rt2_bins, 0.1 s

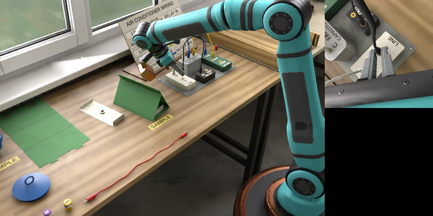R 668 -60 72, -45 -45 -77, -71 71 0, 11. Base. Camera -52 1072 885, 47 -65 -60, -81 -58 0

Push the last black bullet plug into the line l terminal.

0 128 128 126 128 128 128 255 128 128 128
